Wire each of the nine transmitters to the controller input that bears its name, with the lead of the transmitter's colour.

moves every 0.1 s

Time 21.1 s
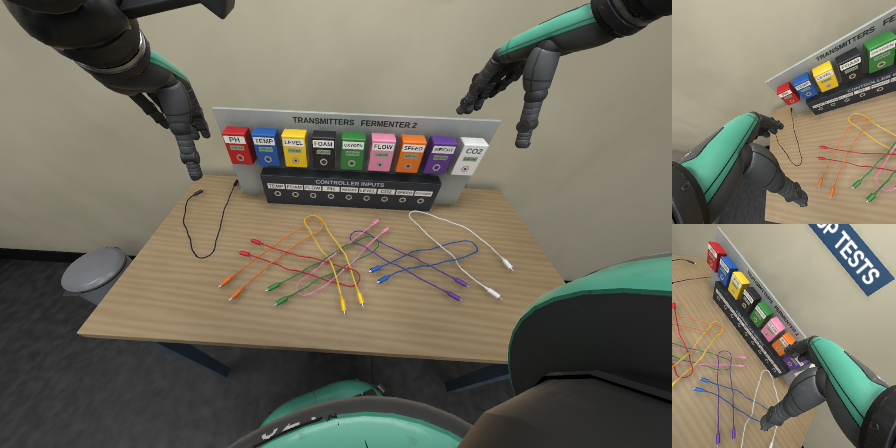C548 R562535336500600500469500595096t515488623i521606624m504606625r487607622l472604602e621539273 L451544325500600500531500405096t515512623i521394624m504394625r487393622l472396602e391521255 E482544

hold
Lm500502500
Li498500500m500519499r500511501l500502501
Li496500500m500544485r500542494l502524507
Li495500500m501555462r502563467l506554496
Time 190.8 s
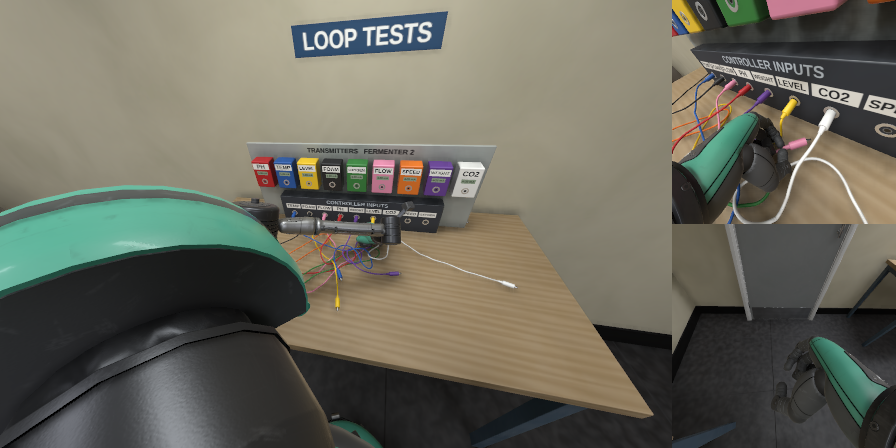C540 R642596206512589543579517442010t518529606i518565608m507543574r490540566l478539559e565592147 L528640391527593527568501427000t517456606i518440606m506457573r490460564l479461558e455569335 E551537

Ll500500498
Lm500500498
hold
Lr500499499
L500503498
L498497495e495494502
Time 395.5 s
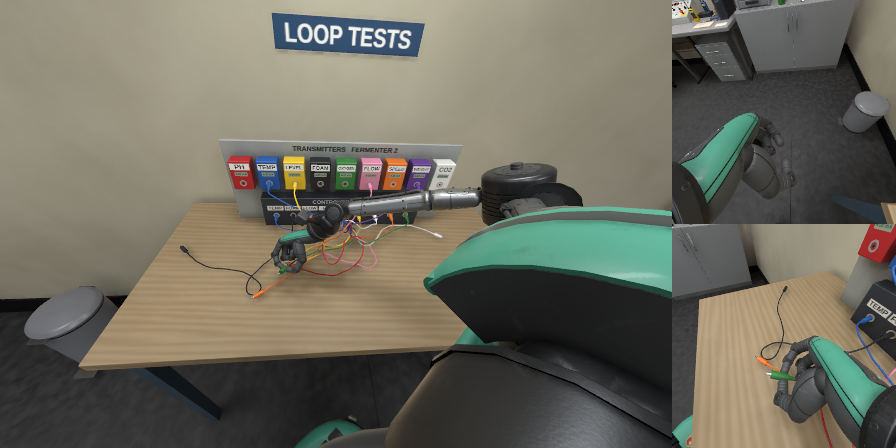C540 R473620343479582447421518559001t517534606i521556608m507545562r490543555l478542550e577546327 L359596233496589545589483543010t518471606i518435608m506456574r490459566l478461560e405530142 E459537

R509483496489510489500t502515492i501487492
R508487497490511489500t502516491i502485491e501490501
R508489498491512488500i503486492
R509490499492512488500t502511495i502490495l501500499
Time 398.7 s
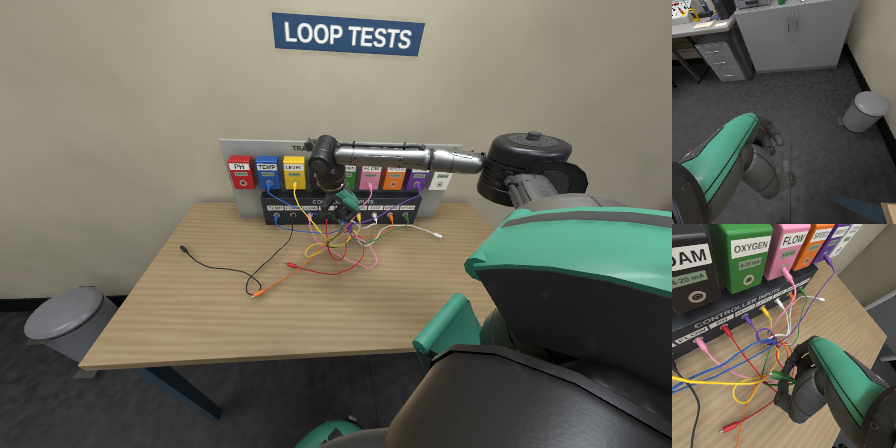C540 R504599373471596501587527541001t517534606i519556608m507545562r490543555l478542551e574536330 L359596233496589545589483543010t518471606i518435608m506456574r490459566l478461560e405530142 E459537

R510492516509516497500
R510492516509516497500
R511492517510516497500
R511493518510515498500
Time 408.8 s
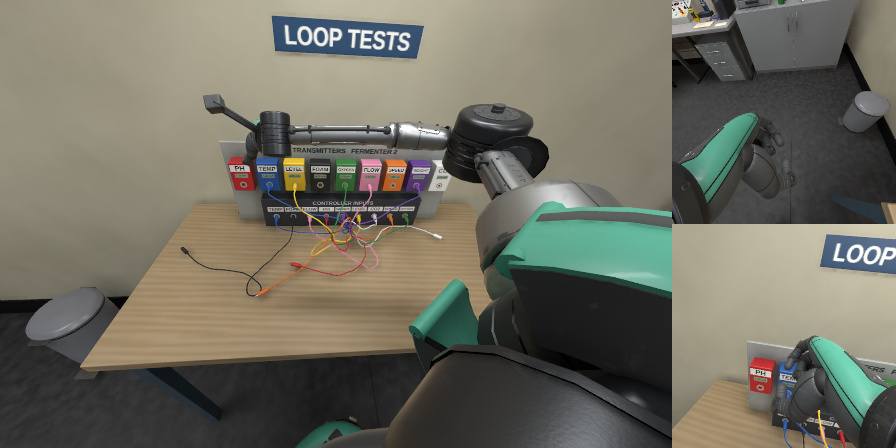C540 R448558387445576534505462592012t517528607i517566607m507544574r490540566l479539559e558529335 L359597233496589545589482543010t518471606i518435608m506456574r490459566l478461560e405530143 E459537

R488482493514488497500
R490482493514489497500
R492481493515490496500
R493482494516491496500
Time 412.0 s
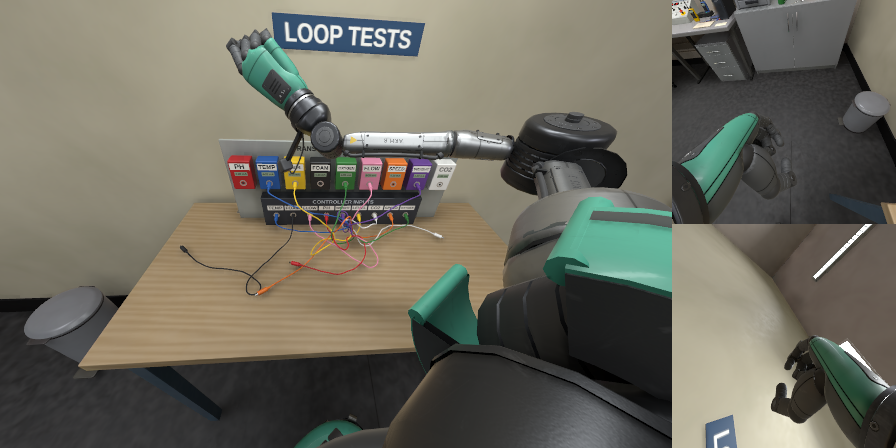C540 R465509382474470592427444461012t517528607i517566607m507544574r490540566l479539559e579529327 L359596233496589545589482543010t518471606i518435608m506456574r490459566l478461560e405530142 E459537

R515497501515509493500
R515498500514509492500
R515498500514510492500
R514498500514510492500
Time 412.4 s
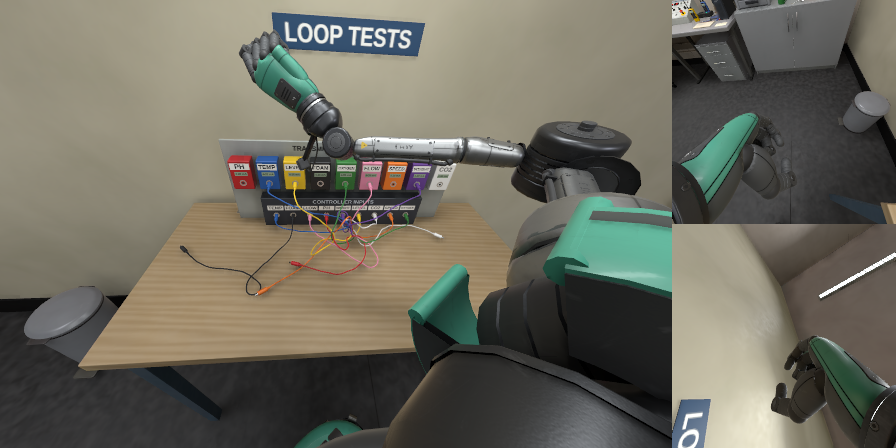C540 R472507382482453587416462462012t517528607i517566607m507544574r490540566l479539559e584531324 L359596233496589545589483543010t518471606i518435608m506456574r490459566l478461560e405530142 E459537

R514500500514510492500
R514501500514509492500
R514501500513509491500
R514501500513510491500
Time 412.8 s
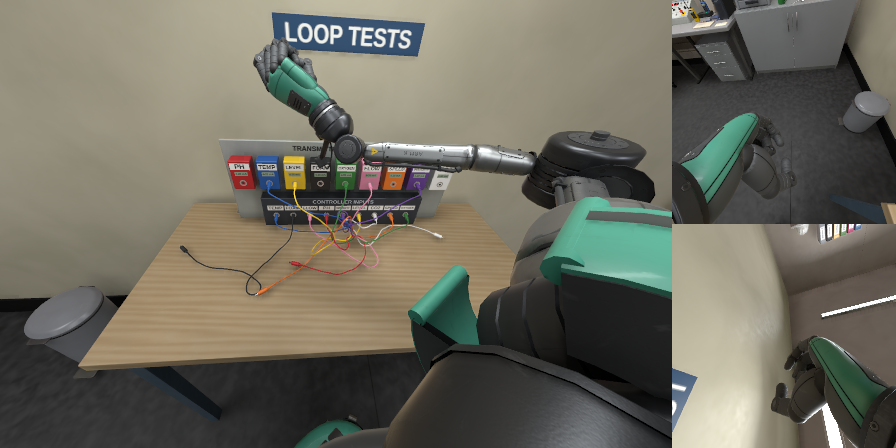C540 R479507381487437577406482470012t517528607i517566607m507544574r490540566l479539559e588533322 L359596233496589545589483543010t518471606i518435608m506456574r490459566l478461560e405530142 E459537

R513502499513510491500
R512503499512509492500
R508502500508506495500
R503500500
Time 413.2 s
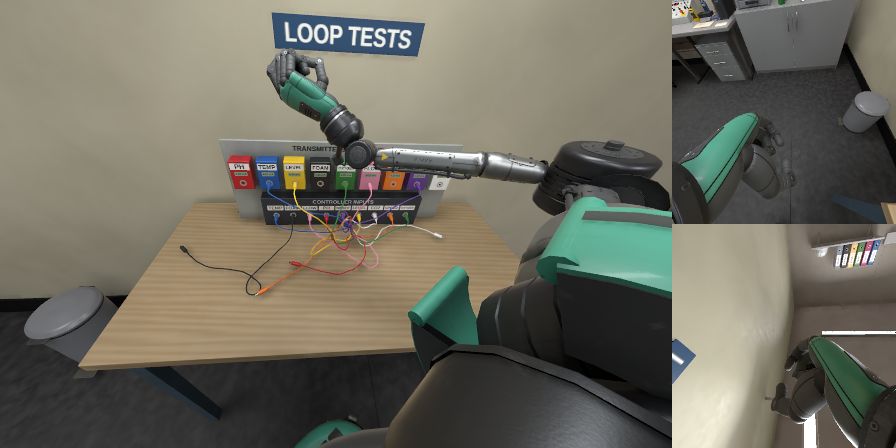C540 R483507381489426567402496480012t517528607i517566607m507544574r490540566l479539559e591535319 L359596233496589545589483543010t518471606i518435608m506456574r490459566l478461560e405530142 E459537

hold
hold
hold
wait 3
R505501499505504496500
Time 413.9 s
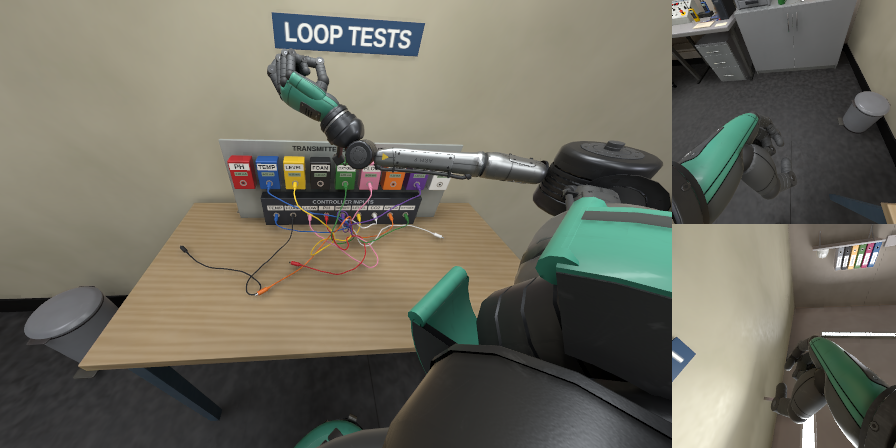C540 R483507381489426567402497480012t517528607i517566607m507544574r490540566l479539559e591535319 L359596233496589545589483543010t518471606i518435608m506456574r490459566l478461560e405530142 E459537

R510503499510508492500
R513505499512510490500
R512505499512510489500
R512505499512510489500
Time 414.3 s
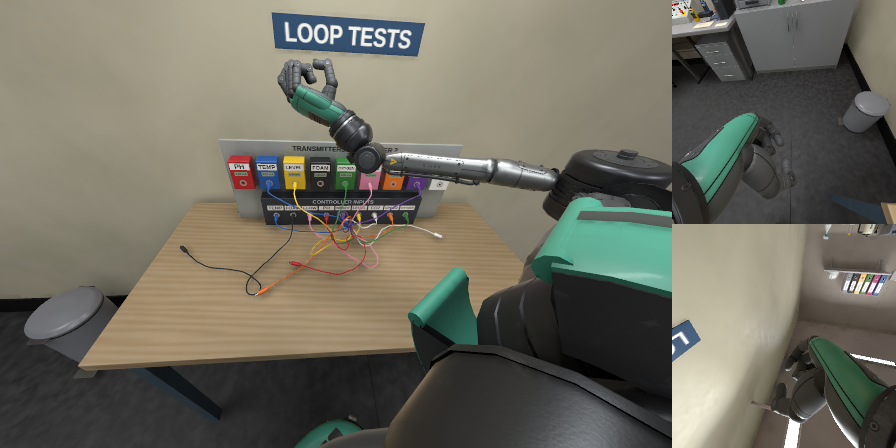C540 R487508380487419557401510492012t517528607i517566607m507544574r490540566l479539559e594537316 L359596233496589545589483543010t518471606i518435608m506456574r490459566l478461560e405530142 E459537

R511506499512510489500
R511507499512510489500
R511507500512510489500
R511508500512509489500
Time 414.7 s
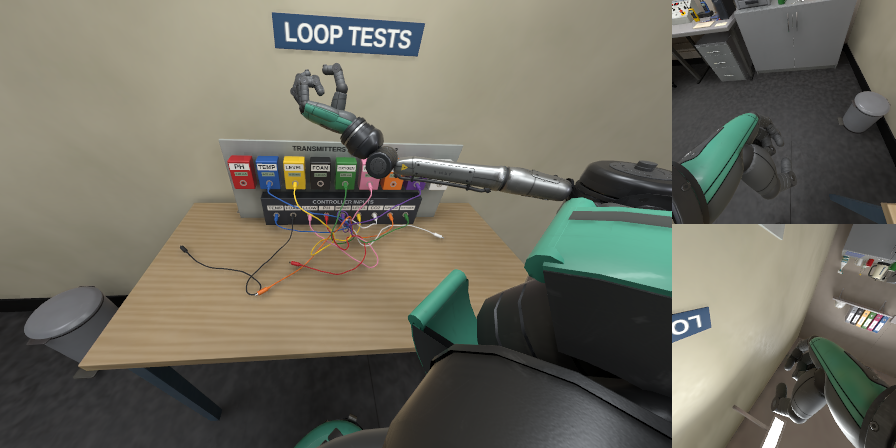C540 R492511379480412544405528511012t517528607i517566607m507544574r490540566l479539559e598538312 L359596233496589545589483543010t518471606i518435608m506456574r490459566l478461560e405530142 E459537

R511509499511509488500e508508488
R511510499511509488500e509509488
R511509499511509488500
R510510500511509487500
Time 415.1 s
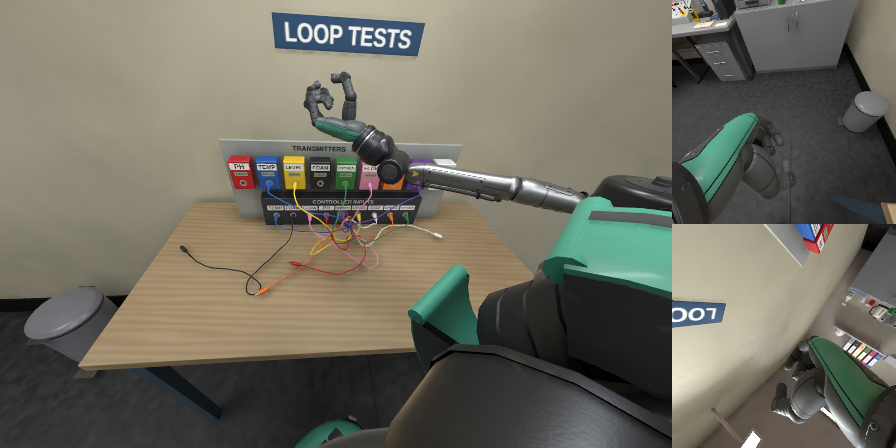C540 R496515378469411532413540529012t517528607i517566607m507544574r490540566l479539559e602541307 L359596233496589545589483543010t518471606i518435608m506456574r490459566l478461560e405530142 E459537

R510511500510509487500
R511512500510508487500
R511512500510508487500
R511512501510508486500
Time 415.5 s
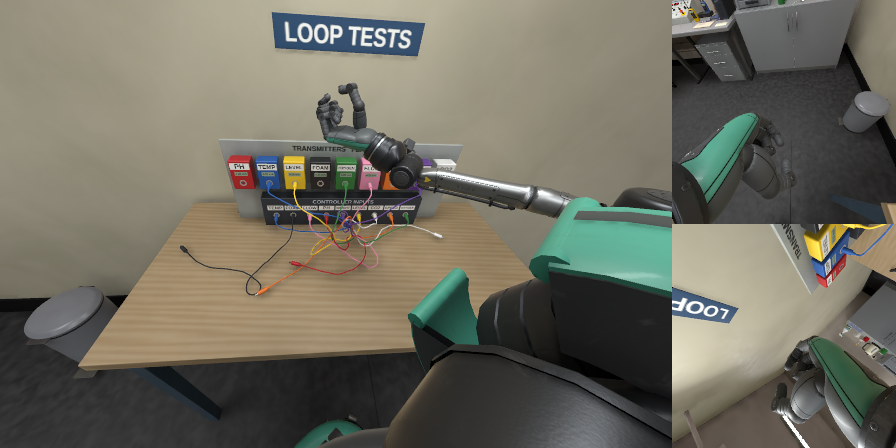C540 R500520378457413525425549544012t517528607i517566607m507544574r490540566l479539559e605543302 L359596233496589545589483543010t518471606i518435608m506456574r490459566l478461560e405530142 E459537

R511514501510508486500
R511514501510508486500
R511514500509508486500e507505486
R511515500509507485500e506504487
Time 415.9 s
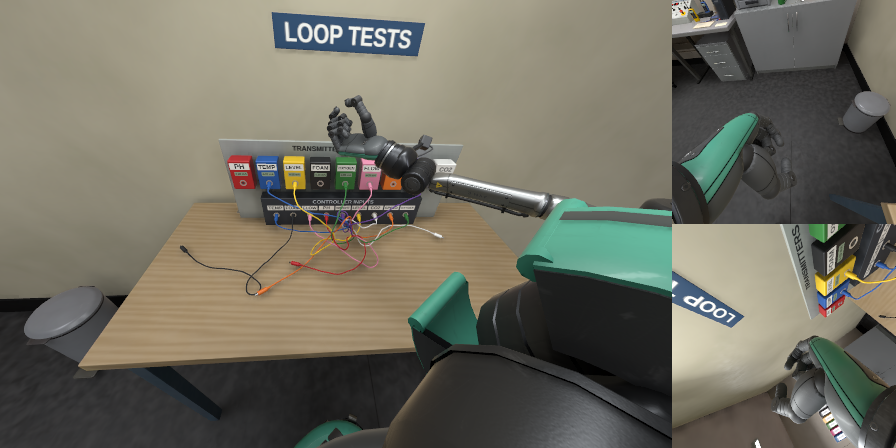C540 R504527378441422518444556561012t517528607i517566607m507544574r490540566l479539559e608544297 L359596233496589545589483543010t518471606i518435608m506456574r490459566l478461560e405530142 E459537

R512515500509507485500e506501487
R513516501508507485500e505499488
R513516501508506484500e506497487
R514517501508506484500
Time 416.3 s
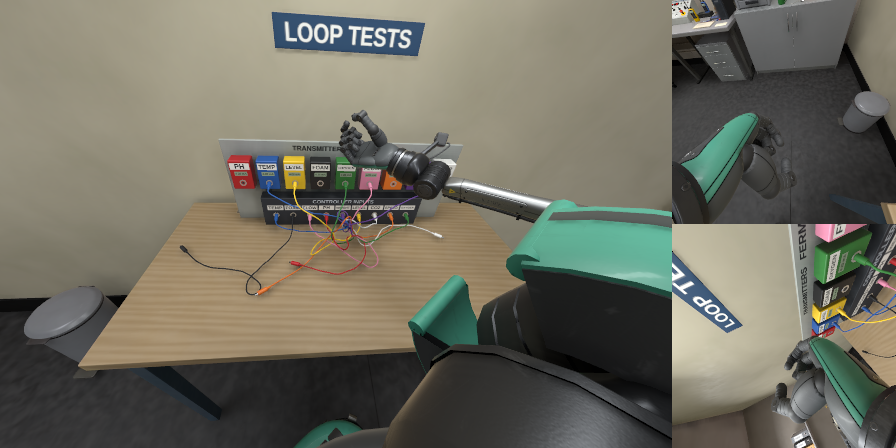C540 R509534378426435516464558573012t517528607i517566607m507544574r490540566l479539559e611544291 L359596233496589545589483543010t518471606i518435608m506456574r490459566l478461560e405530142 E459537

R514518501507506484500
R514518500507506484500
R515518501507505483500
R516518501507505483500
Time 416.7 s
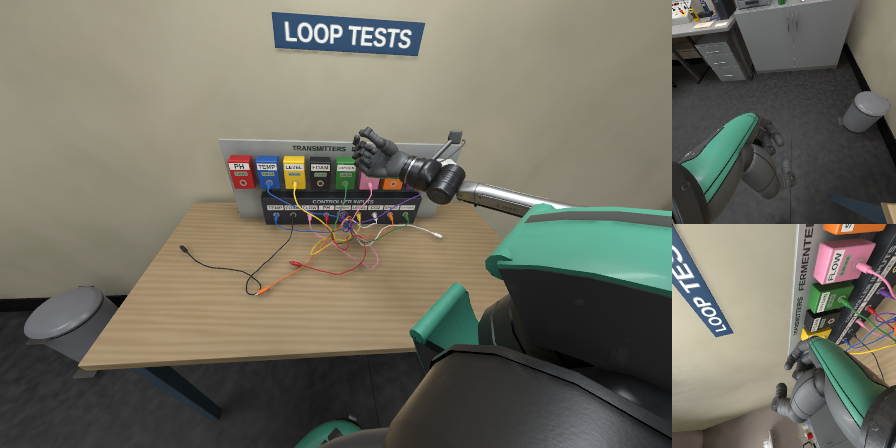C540 R514541378415450516482557580012t517528607i517566607m507544574r490540566l479539559e613541286 L359596233496589545589483543010t518471606i518435608m506456574r490459566l478461560e405530142 E459537

R517518501506505483500
R518518500506505483500
R519519500506504483500
R519519499505504483500
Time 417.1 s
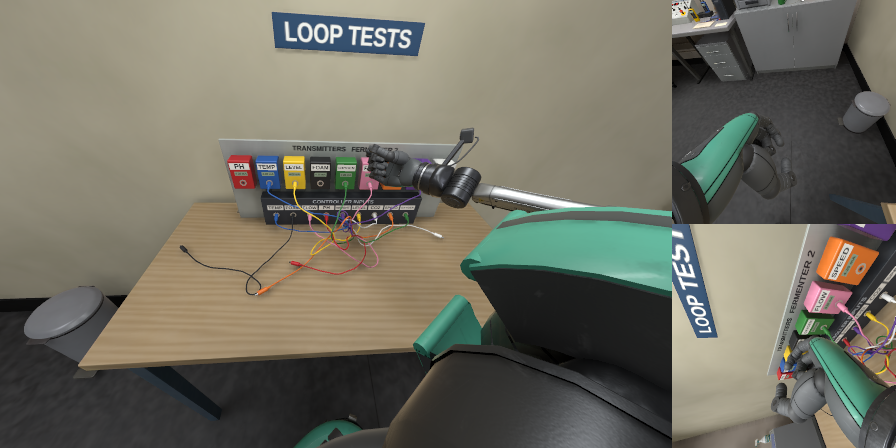C540 R521550379406471519501551586012t517528607i517566607m507544574r490540566l479539559e614536281 L359596233496589545589483543010t518471606i518435608m506456574r490459566l478461560e405530142 E459537

R520519499504504482500
R521519499504504482500
R522518499504503482500
R523518498504503482500
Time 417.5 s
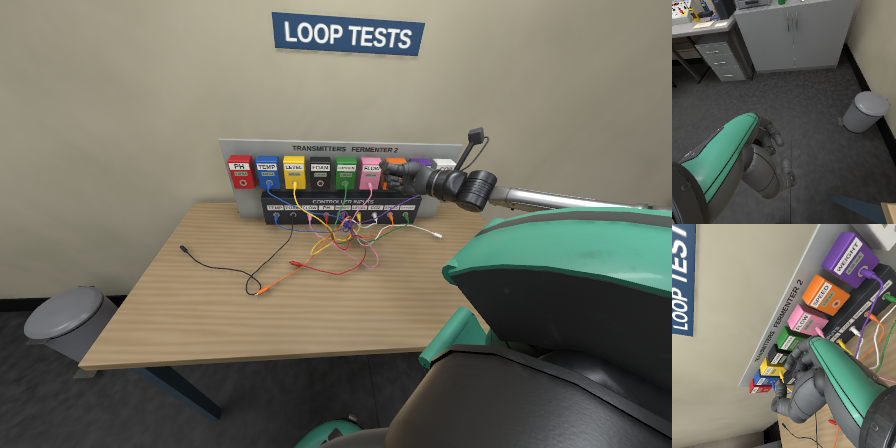C540 R531560379403497523520542589012t517528607i517566607m507544574r490540566l479539559e615529276 L359596233496589545589483543010t518471606i518435608m506456574r490459566l478461560e405530142 E459537

R524518497503503482500
R525517497502502482500
R526517497502502481500
R527517496502502481500
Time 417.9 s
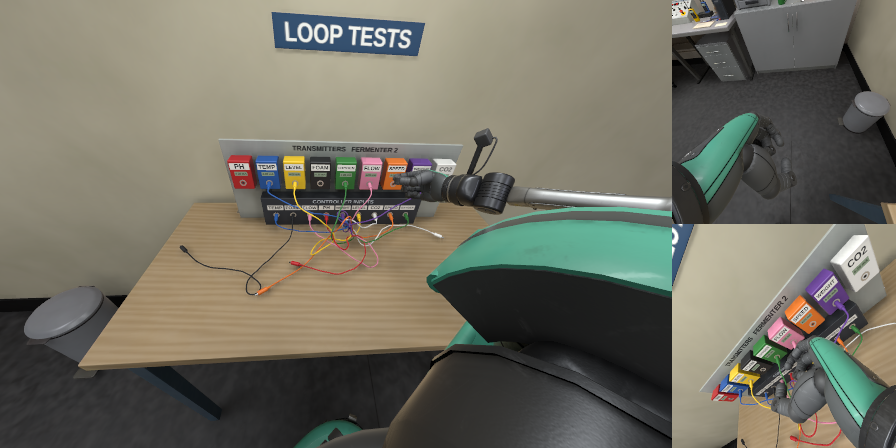C540 R542569378406522527533531589012t517528607i517566607m507544574r490540566l479539559e614521272 L359596233496589545589483543010t518471606i518435608m506456574r490459566l478461560e405530142 E459537

R528516495501502482500
R529516494500502481500
R530515493500502481500
R531514493500501481500
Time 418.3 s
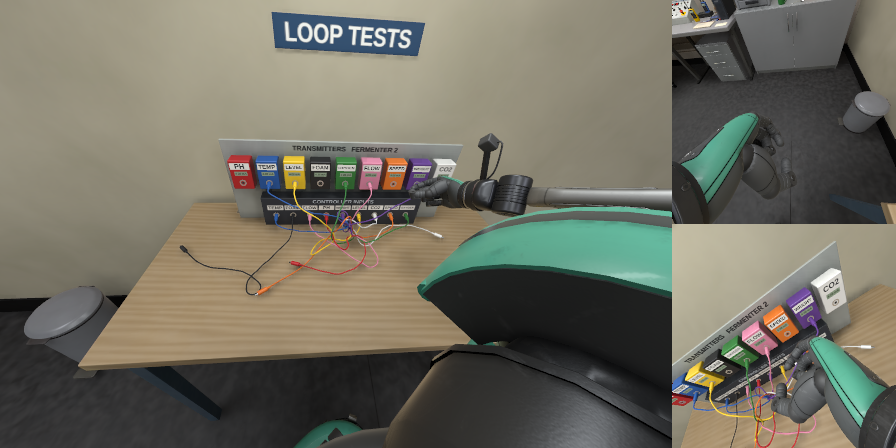C540 R554576375417547530543520588012t517528607i517566607m507544574r490540566l479539559e613512269 L359596233496589545589483543010t518471606i518435608m506456574r490459566l478461560e405530142 E459537

R532513492499501482500
R532512491498501481500
R533511490498501481500e492480494
R533510489497501482500e491481495
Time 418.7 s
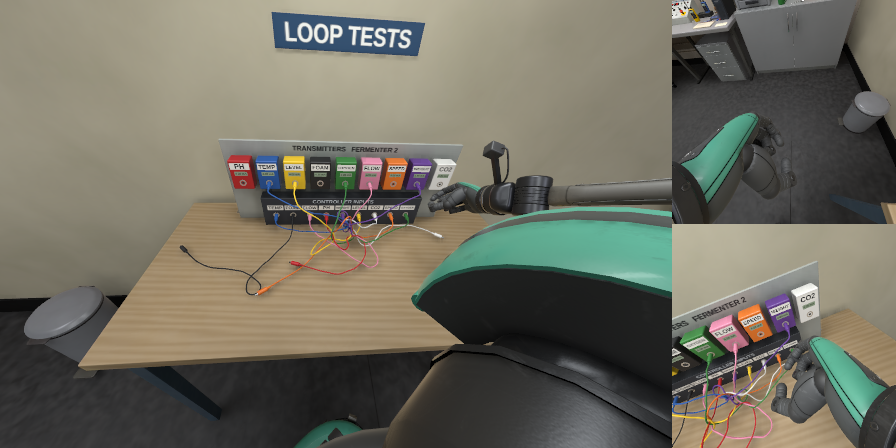C540 R569582371433568530548509587012t517528607i517566607m507544574r490540566l479539559e609504267 L359596233496589545589483543010t518471606i518435608m506456574r490459566l478461560e405530142 E459537

R533509488497501482500
R530506489497501484500
R525504491497501487500
R518503493497501490500
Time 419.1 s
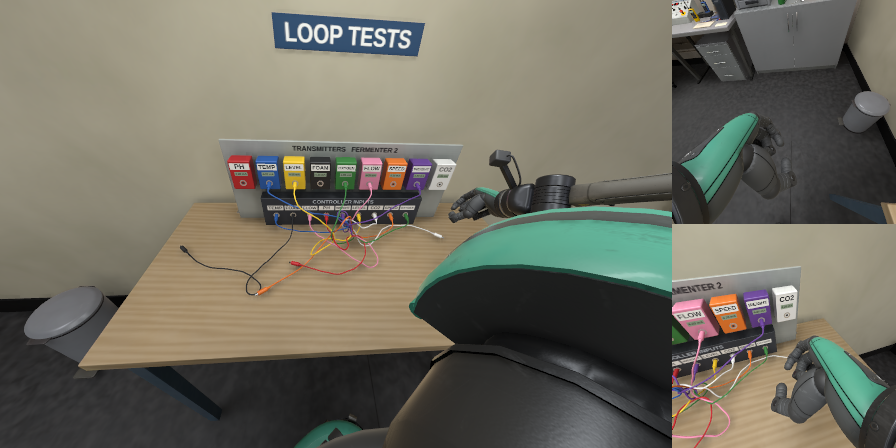C540 R581585367449581528550502586012t517528607i517566607m507544574r490540566l479539559e605496265 L359596233496589545589483543010t518471606i518435608m506456574r490459566l478461560e405530142 E459537

R512502495498500493500
R506501498
hold
R500500500
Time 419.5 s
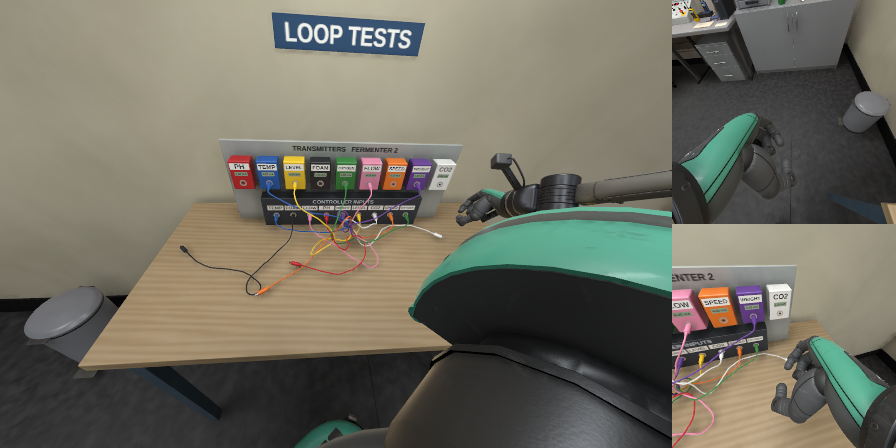C540 R586586366456586526550500586012t517528607i517566607m507544574r490540566l479539559e604494265 L359596233496589545589483543010t518471606i518435608m506456574r490459566l478461560e405530142 E459537

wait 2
B503504501
B508512501
B513521502
B518529503
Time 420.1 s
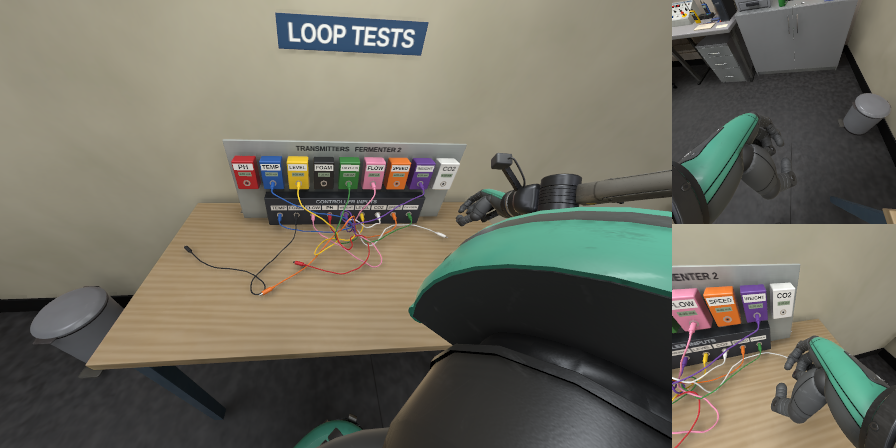C540 R585587365455586526550500586012t517528607i517566607m507544574r490540566l479539559e602494265 L359595233495589545589483543010t518471606i518435608m506456574r490459566l478461560e403530142 E459537

B523536504
B528543504
B531549505
B534553506
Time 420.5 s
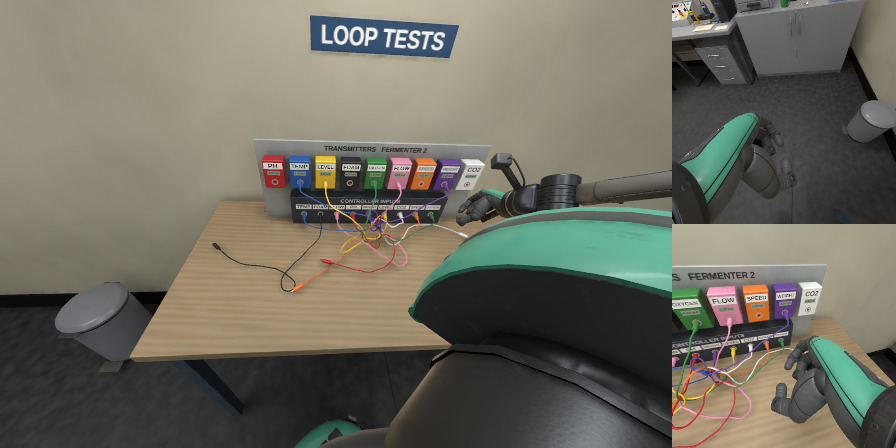C540 R585587365455586526550500586012t517528607i517566607m507544574r490540566l479539559e603494265 L359596233496589545589483543010t518471606i518435608m506456574r490459566l478461560e404530142 E459537

B536556506
B538559506
B538560506
B538559506
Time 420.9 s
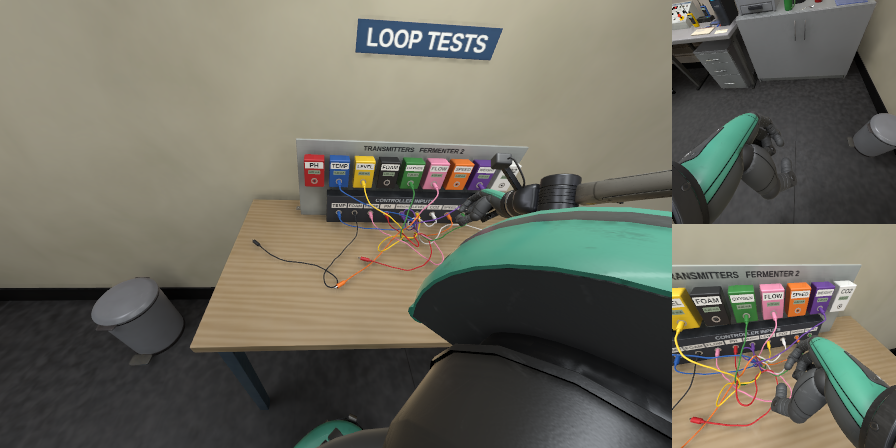C540 R585587366456586526550500586012t517528607i517566607m507544574r490540566l479539559e604494265 L359596233496589545589483543010t518471606i518435608m506456574r490459566l478461560e405530142 E459537

B537558506
B535555506
B532550506
B529545505
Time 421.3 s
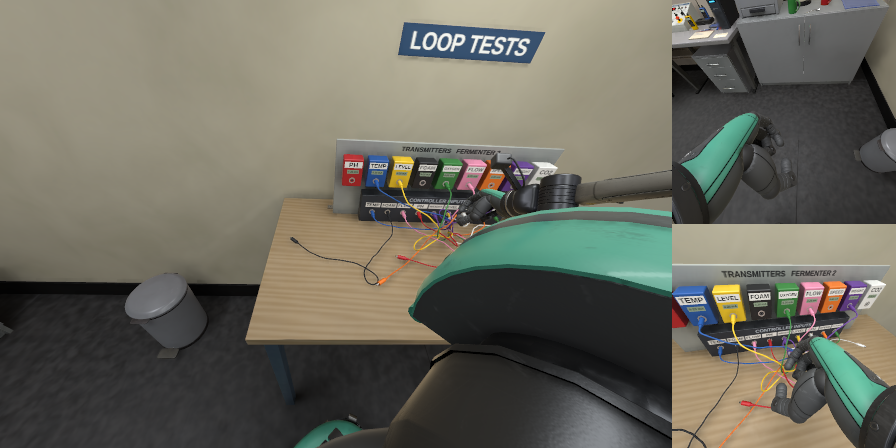C540 R586586366456586526550500586012t517528607i517566607m507544574r490540566l479539559e605494265 L359596233496589545589482543010t518471606i518435608m506456574r490459566l478461560e406530142 E459537

B525539504
B520532503
B515523502
B510515502
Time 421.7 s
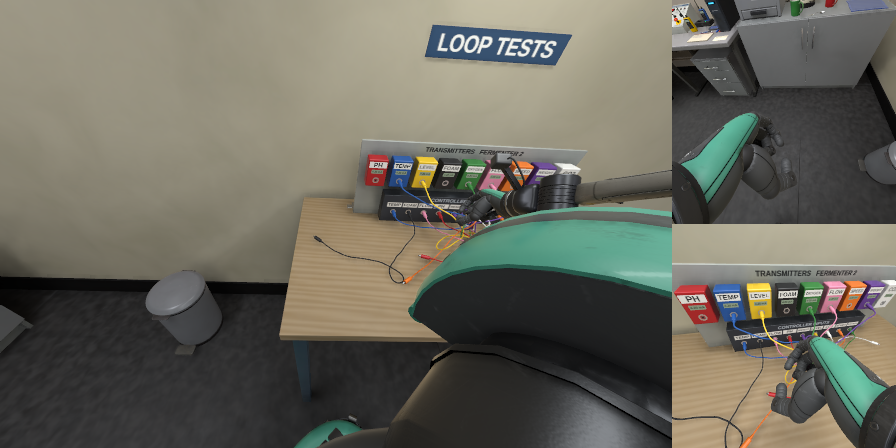C540 R586586366456586526550500586012t517528607i517566607m507544574r490540566l479539559e605494265 L360596233496589545589482543010t518471606i518435608m506456574r490459566l478461560e406530142 E459537

B505507501
hold
hold
hold
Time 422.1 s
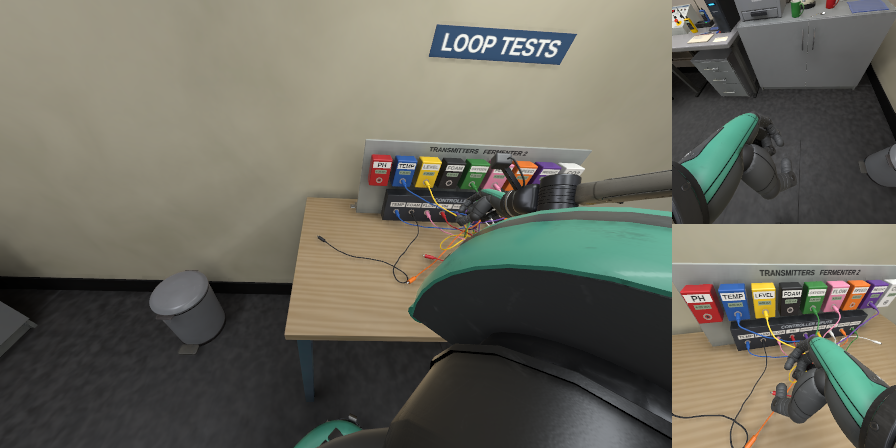C540 R585587366456586526550500586012t517528607i517566607m507544574r490540566l479539559e604494265 L359596233496589545589483543010t518471606i518435608m506456574r490459566l478461560e405530142 E459537

hold
hold
hold
hold
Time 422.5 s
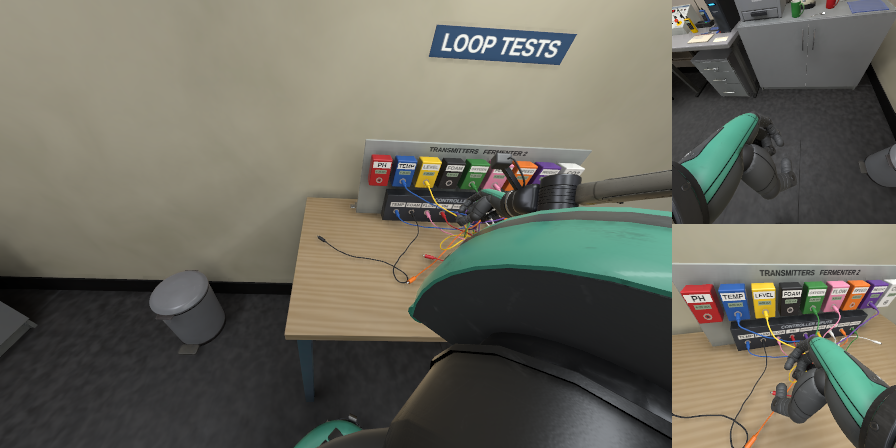C540 R586586366456586526550500586012t517528607i517566607m507544574r490540566l479539559e604494265 L359596233496589545589482543010t518471606i518435608m506456574r490459566l478461560e405530142 E459537

hold
E499500
E487500
E468500
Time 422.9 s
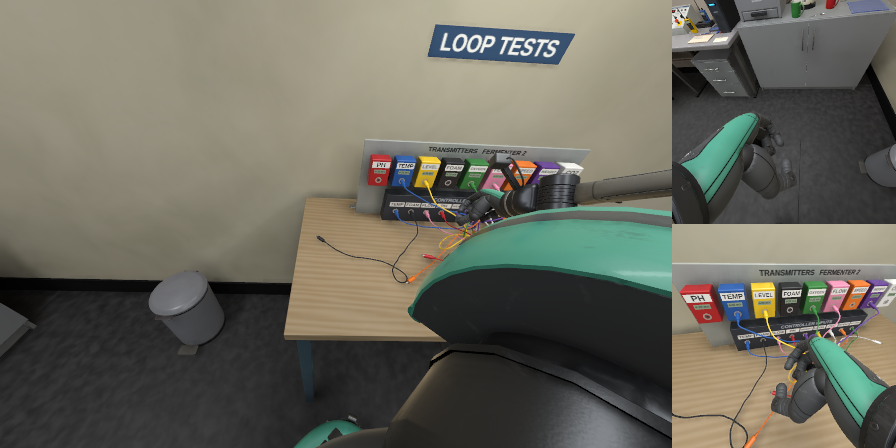C540 R584587366455586526550500587012t517528607i517566607m507544574r490540566l479539559e603494266 L359596232496589545588483544010t518471606i518435608m506456574r490459566l478461560e406530141 E459537

E453500
E457500
hold
hold
